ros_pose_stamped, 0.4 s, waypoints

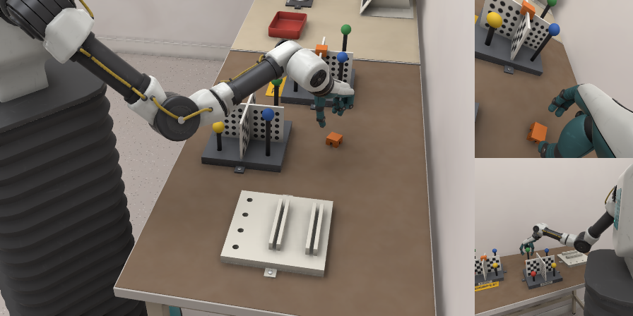R 598 -392 86, 9 0 -100, 98 16 9, 48, tips 15 15 124, 24 79 126, 7 78 125, -10 40 66, -21 39 60. Base. Camera -346 -1236 901, 49 63 -60, 78 -62 -3
pose: {position: {x: 0.5981, y: -0.3918, z: 0.0858}, orientation: {x: 0.647, y: 0.761, z: 0.029, w: 0.035}}
gripper: {position: 0.0481}
thumb: {thumb_x: 0.0151, thumb_y: 0.0155, thumb_z: 0.1243}
index: {index_x: 0.0238, index_y: 0.0787, index_z: 0.1257}
middle: {middle_x: 0.0066, middle_y: 0.0784, middle_z: 0.1255}
ring: {ring_x: -0.0097, ring_y: 0.0399, ring_z: 0.0663}
little: {little_x: -0.0209, little_y: 0.0389, little_z: 0.0599}
base: {forward: 0.0000, left: 0.0000, turn_left: 0.000}

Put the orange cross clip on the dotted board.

pose: {position: {x: 0.6119, y: -0.4006, z: 0.0437}, orientation: {x: 0.599, y: 0.801, z: 0.001, w: 0.000}}
gripper: {position: 0.0484}
thumb: {thumb_x: 0.0152, thumb_y: 0.0153, thumb_z: 0.1244}
index: {index_x: 0.0238, index_y: 0.0795, index_z: 0.1248}
middle: {middle_x: 0.0066, middle_y: 0.0787, middle_z: 0.1257}
ring: {ring_x: -0.0098, ring_y: 0.0400, ring_z: 0.0663}
little: {little_x: -0.0207, little_y: 0.0388, little_z: 0.0599}
base: {forward: -0.0001, left: 0.0002, turn_left: 0.000}
